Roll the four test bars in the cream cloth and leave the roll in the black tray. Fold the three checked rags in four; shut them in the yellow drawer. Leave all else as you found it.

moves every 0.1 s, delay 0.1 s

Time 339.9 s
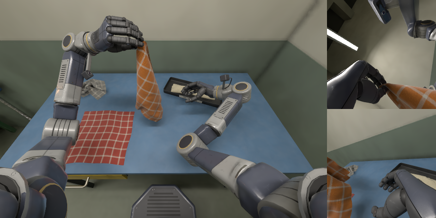C552 R528612359417553483481500598050t515514624i521579625m504580625r488581622l472582609e527611290 L481544347597519515476571566000t516459623i520444625m504446625r488450622l472449609e414595299 E500552

L500499495517502502500
L500498494517502502500e499488507
L501498495517502502500e499488506
L501499495517502502500e501489506
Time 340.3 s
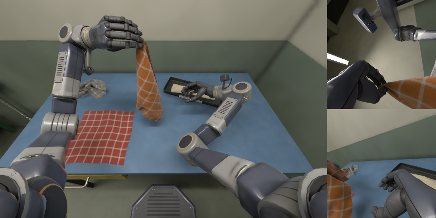C552 R528612359417553483481500598050t515514624i521579625m504580625r488581622l472582609e527611290 L481543345597517518476551583000t516459623i520444625m504446625r488450622l472449609e415591302 E500552

L501499495517503502500e501489506
L501499495517503502500
L501499495517502502500
L501498495517502502500
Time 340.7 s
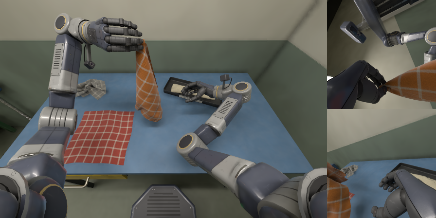C552 R528612359417553483481500598050t515514624i521579625m504580625r488581622l472582609e527611290 L482543344597515518478527594000t516459623i520444625m504446625r488450622l472449609e415587304 E500552

L501498495516502502500
L500499496509501501500
hold
hold
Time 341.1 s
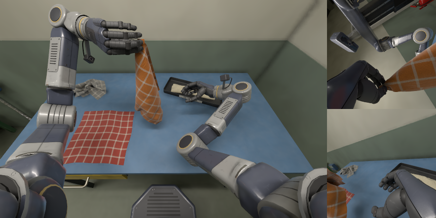C552 R528612359417553483481500598050t515514624i521579625m504580625r488581622l472582609e527611290 L481542343597514519480509598000t516459623i520444625m504446625r488450622l472449609e415584305 E500552

L501500499500500500500
hold
hold
hold
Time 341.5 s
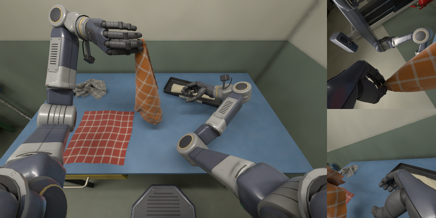C552 R528612359417553483481500598050t515514624i521579625m504580625r488581622l472582609e527611290 L482543343597514519480509598000t516459623i520444625m504446625r488450622l472449609e415584305 E500552

hold
hold
hold
hold
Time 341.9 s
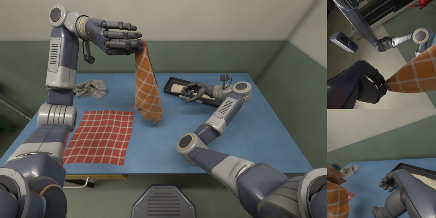C552 R528612359417553483481500598050t515514624i521579625m504580625r488581622l472582609e527611290 L482543343597514519480509598000t516459623i520444625m504446625r488450622l472449609e415584305 E500552

hold
hold
hold
hold
